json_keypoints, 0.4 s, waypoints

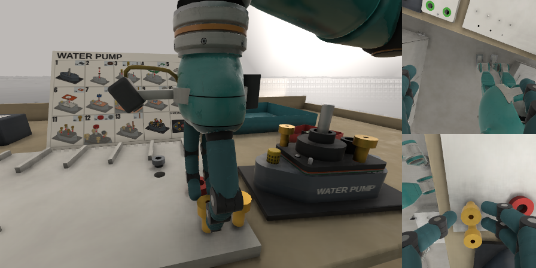R 324 -128 60, -1 0 -100, 96 -28 0, 30, tips 0 -24 145, 12 23 147, -12 23 147. L 344 275 398, 0 0 -100, 0 -100 0, 126, tips 0 75 145, 12 -74 147, -12 -74 147. Base. Head -29 18. Camera 190 -45 189, 83 -45 -31, -48 -88 0
{"right": {"points": [325.1, -127.3, 179.6, 300.3, -120.5, 59.7, 348.4, -134.8, 59.5], "thumb": [0.0, -24.1, 145.1], "index": [11.5, 23.2, 146.8], "middle": [-11.5, 22.9, 146.5]}, "left": {"points": [343.7, 275.5, 517.8, 343.8, 202.4, 397.8, 343.5, 348.5, 397.7], "thumb": [0.0, 75.1, 145.4], "index": [11.5, -74.1, 146.5], "middle": [-11.5, -74.1, 146.5]}, "base": [0.0, 0.0, 0.000], "head": [-0.499, 0.319]}

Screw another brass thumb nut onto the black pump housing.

{"right": {"points": [325.2, -127.5, 179.9, 306.0, -122.3, 60.1, 342.7, -132.9, 59.8], "thumb": [0.0, -18.4, 145.1], "index": [11.5, 15.7, 146.8], "middle": [-11.5, 15.9, 146.5]}, "left": {"points": [343.8, 275.5, 517.7, 343.9, 202.4, 397.8, 343.6, 348.5, 397.7]}, "base": [-0.1, 0.0, 0.000], "head": [-0.496, 0.317]}
